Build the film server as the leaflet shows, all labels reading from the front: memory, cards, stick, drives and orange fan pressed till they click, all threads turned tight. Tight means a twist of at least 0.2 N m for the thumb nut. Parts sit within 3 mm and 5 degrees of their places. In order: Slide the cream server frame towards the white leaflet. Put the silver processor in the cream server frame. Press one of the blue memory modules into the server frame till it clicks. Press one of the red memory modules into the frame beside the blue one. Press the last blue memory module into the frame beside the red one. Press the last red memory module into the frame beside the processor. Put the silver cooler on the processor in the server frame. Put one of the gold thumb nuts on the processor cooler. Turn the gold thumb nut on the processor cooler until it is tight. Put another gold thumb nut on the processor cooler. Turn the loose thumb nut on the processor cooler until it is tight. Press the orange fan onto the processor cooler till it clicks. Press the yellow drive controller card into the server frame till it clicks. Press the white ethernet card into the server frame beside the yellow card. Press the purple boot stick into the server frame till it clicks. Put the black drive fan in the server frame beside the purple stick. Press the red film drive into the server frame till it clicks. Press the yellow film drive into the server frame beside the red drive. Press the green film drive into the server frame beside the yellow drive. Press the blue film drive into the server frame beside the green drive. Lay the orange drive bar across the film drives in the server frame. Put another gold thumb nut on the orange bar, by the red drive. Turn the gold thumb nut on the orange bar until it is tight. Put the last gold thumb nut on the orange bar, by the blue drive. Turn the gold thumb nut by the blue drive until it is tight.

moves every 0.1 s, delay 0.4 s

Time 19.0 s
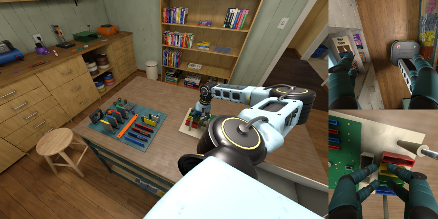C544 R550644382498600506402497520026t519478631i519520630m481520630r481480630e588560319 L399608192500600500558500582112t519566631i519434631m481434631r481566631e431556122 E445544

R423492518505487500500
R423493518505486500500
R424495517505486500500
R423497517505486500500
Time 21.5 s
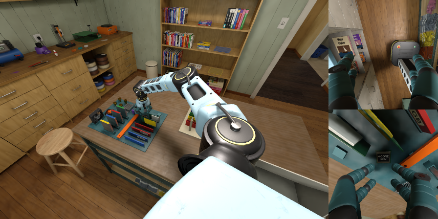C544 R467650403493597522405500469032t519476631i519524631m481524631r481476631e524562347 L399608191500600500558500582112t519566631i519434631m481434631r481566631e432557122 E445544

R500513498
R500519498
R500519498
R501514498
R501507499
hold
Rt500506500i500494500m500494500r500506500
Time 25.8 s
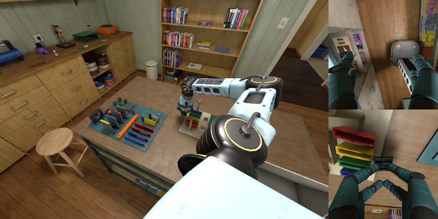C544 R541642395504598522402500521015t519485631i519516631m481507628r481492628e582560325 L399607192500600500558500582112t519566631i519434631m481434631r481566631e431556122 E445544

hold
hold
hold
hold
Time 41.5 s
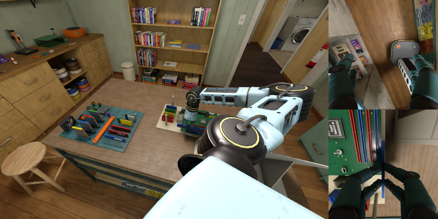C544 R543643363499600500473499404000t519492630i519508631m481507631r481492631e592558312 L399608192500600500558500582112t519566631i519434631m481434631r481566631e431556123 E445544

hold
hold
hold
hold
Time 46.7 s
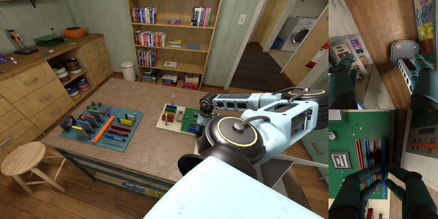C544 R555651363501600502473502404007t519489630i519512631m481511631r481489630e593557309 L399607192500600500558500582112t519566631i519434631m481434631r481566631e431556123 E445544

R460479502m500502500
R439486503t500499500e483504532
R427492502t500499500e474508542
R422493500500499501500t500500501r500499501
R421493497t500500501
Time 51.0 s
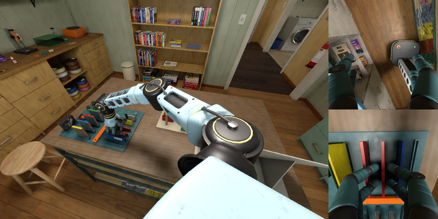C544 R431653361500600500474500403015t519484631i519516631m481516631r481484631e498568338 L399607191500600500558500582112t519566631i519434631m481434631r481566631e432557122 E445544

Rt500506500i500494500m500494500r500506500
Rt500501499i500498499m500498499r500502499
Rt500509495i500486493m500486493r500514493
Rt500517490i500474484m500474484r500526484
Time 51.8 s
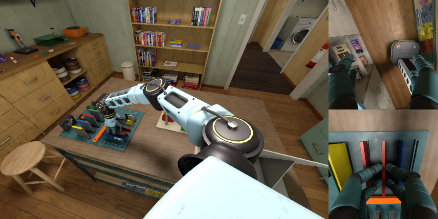C544 R431653361500600500474500403001t519492631i519509631m481509631r481492631e498568338 L399607192500600500558500582112t519566631i519434631m481434631r481566631e432557122 E445544

hold
R503484499500499500500
R508470500500495500500
R527462501500482500500
R549464502500466500500
R567467502500454500500
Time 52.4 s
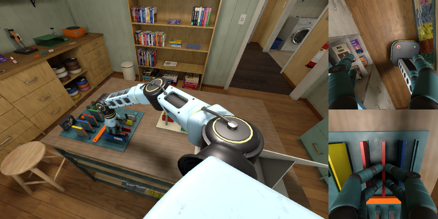C544 R431652361500600500474500403000t519493630i519509631m481509631r481493631e499567338 L399607191500600500558500582112t519566631i519434631m481434631r481566631e432556122 E445544

R575469503499448500500
R578470503499446499500e578482510
R578471502500445499500e578487501
R577472502500445499500e578492493
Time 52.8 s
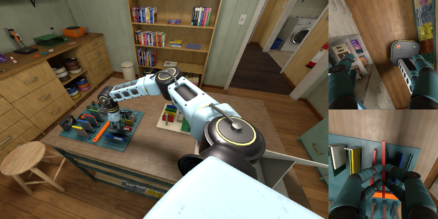C544 R444640362499600501505501400000t519493630i519509631m481509631r481493631e515559346 L399607191500600500558500582112t519566631i519434631m481434631r481566631e432557122 E445544

R577472502500445499500
R577472502499445499500
R578472502499445498500
R579476503500444498500
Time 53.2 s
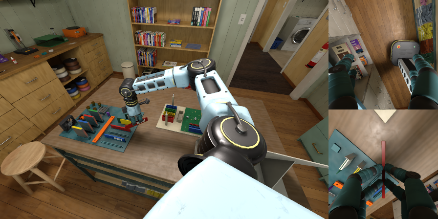C544 R469631363499600501562501422000t519493630i519509631m481509631r481493631e542554348 L399607191500600500558500582112t519566631i519434631m481434631r481566631e432556122 E445544

R579484503500444499500e563515458
R579498502500444499500
R578512502499444499500
R577523502499445498500t500520489
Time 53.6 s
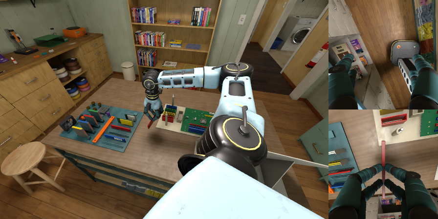C544 R494622364499600501597501474000t519493630i519509631m481509631r481493631e566556339 L399607192500600500558500582112t519566631i519434631m481434631r481566631e431556122 E445544

R577529503500446499500e535504455
R576531502500446499500e530503456
R575532502500447499500e525500459
R572533502500449499500e518501466
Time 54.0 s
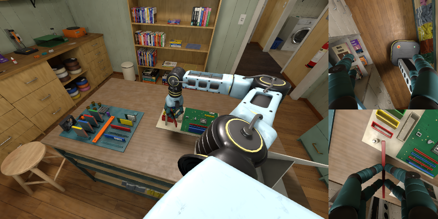C544 R520623365499600500593501537000t519493630i519509631m481509631r481493631e584560324 L399607192500600500558500582112t519566631i519434631m481434631r481566631e431556123 E445544

R565534502500454499500
R546537501501467499500
R525537500501481499500
R510527500
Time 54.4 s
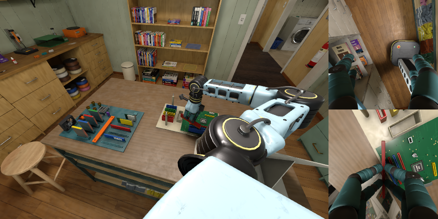C544 R545634366500600500555500584000t519493630i519509631m481509631r481493631e593560310 L399607192500600500558500582112t519566631i519434631m481434631r481566631e431556123 E445544

hold
hold
R500500499500500500500
hold
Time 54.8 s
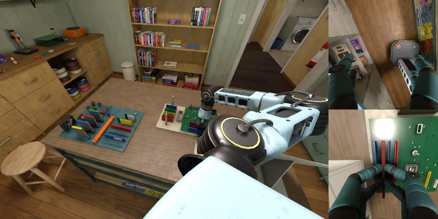C544 R556646367500600500528500596000t519493630i519509631m481509631r481493631e594560308 L399607192500600500558500582112t519566631i519434631m481434631r481566631e431556123 E445544

hold
R499501499501500499500
R499504498503500498500e501503497
R498505498504500497500
R499506498
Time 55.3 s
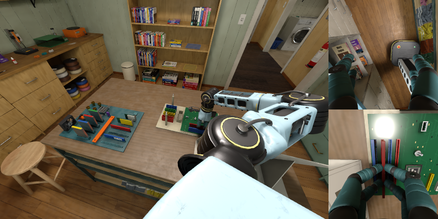C544 R557647367501600500528500596000t519493630i519509631m481509631r481493631e594560308 L399607192500600500558500582112t519566631i519434631m481434631r481566631e431556123 E445544

R499506499
R500506500
R500507500
R500509500
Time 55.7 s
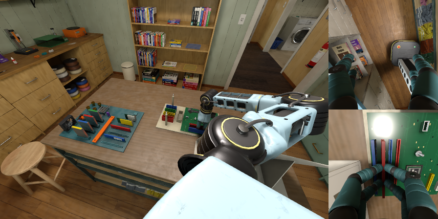C544 R557649366503600503528496596000t519493630i519509631m481509631r481493631e594561308 L399607192500600500558500582112t519566631i519434631m481434631r481566631e431556123 E445544

R501510500
R501512500
R501513500
R501515500
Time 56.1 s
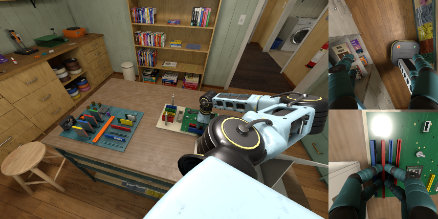C544 R556650367503600504528495596000t519493630i519509631m481509631r481493630e593561309 L399607192500600500558500582112t519566631i519434631m481434631r481566631e431557123 E445544

R501515500500500500500
R501501502
R501501501
hold
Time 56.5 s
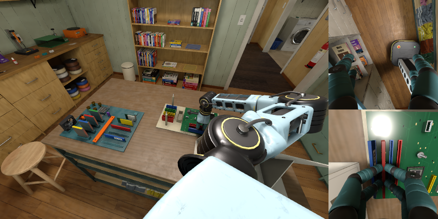C544 R556651367503600504528495596000t519493630i519509631m481509631r481493630e593561310 L399607192500600500558500582112t519566631i519434631m481434631r481566631e431557124 E445544

hold
hold
L500500500
hold
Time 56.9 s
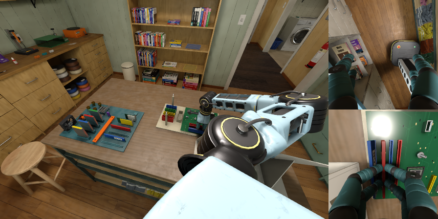C544 R556651367503600504528495596000t519493630i519509630m481509631r481493630e593561309 L399607192500600500558500582112t519566631i519434631m481434631r481566631e431556123 E445544

hold
R501502502t500517491i500474484m500474484r500526484
Rt500507497i500489495m500489495r500510495
Rt500499500i500501500m500501500r500499500
Rt500497500i500503500m500503500r500497500
Rt500497500i500503500m500503500r500497500
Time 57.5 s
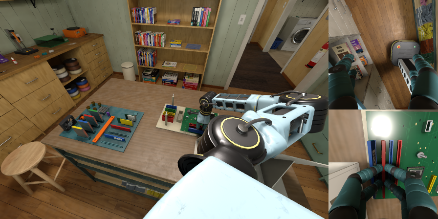C544 R556651367503600504528495596000t519493630i519509630m481509631r481493630e593561309 L399607192500600500558500582112t519566631i519434631m481434631r481566631e431557123 E445544

hold
R500500500t500496500i500503500m500503500r500495500
R497489500t500494501i500503500m500503500r500494501
R490477499t500493502r500493501
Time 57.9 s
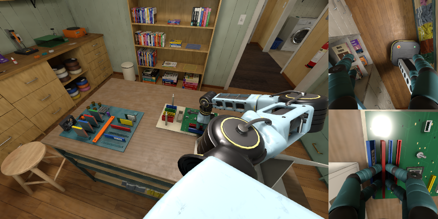C544 R556651367503600504527495596005t519491630i519512631m481512631r481490630e593561309 L399607192500600500558500582112t519566631i519434631m481434631r481566631e431557123 E445544

R470476496t500493502r500494501e498500504
R446482492500499500500m500501500r500498500
R429490491t500500501i500501500
R421494491499499500500t500502500r500501500
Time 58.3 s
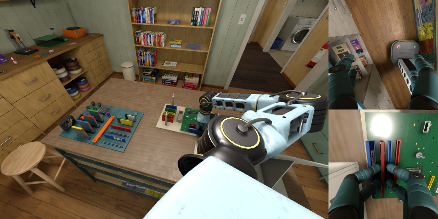C544 R555648367503600504527495596013t519486630i519515631m481515631r481486631e593560308 L399607192500600500558500582112t519566631i519434631m481434631r481566631e431556122 E445544

R419496491499500501500e465500548
R419496490
R420496489499500501500
R420496489
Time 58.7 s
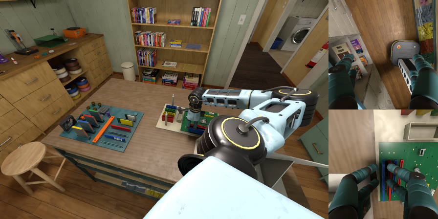C544 R535644365504600504527495596017t519483632i519516631m481516631r481483631e588560318 L399607192500600500558500582112t519566631i519434631m481434631r481566631e431556123 E445544

R419498489499499502500
R419499489
R419499489
R419499490499500502500e424491525
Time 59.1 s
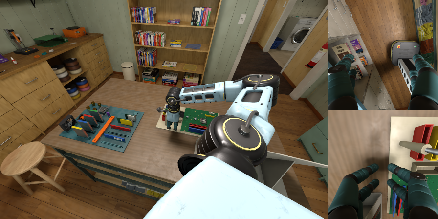C544 R508642362503600503527496596016t519484631i519516631m481516631r481484631e572558335 L399607192500600500558500582112t519566631i519434631m481434631r481566631e431556122 E445544

R419498490e421492516
R419498490499500502500
R419498490
R419499490499499502500
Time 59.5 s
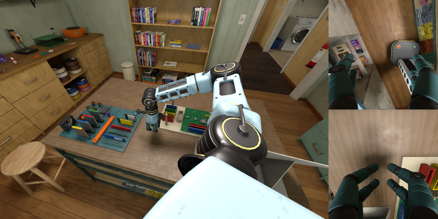C544 R481642358503600502526497596016t519484631i519516631m481516631r481484631e548555346 L399607192500600500558500582112t519566631i519434631m481434631r481566631e432556122 E445544

R419499490
R421500490
R437508491
R456516494
